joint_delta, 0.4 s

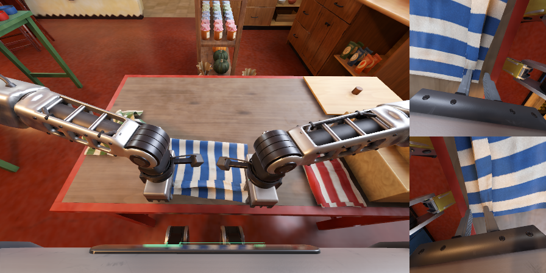R joints 76 41 -107 138 67 -80 11, 227 -123 819, -8 0 -100, 100 -3 -8, 26. L joints 83 34 -112 134 72 -75 11, 239 101 819, -8 1 -100, -100 2 8, 26. Torso joints 392. Base. Head 0 54. Camera 113 0 1255, 58 0 -81, 0 -100 0

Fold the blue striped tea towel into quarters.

R493503508493550508481500 L492505508493552506473500 B500500500 E500499
